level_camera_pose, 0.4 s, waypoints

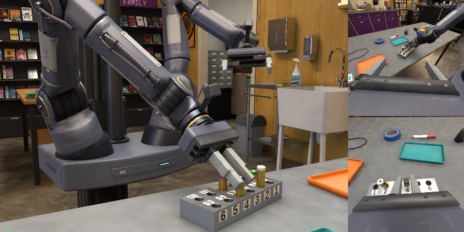R 119 206 595, 55 60 -59, -73 0 -68, 22. L 203 22 970, -17 37 -91, -98 5 20, 110. Camera 1094, 0 15 99, 100 1 0
R530552399555560441427500432022 L551505493483537409402505520110

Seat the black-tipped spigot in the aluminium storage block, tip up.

R530552399555559441427500431000 L551505493483536409402505521110
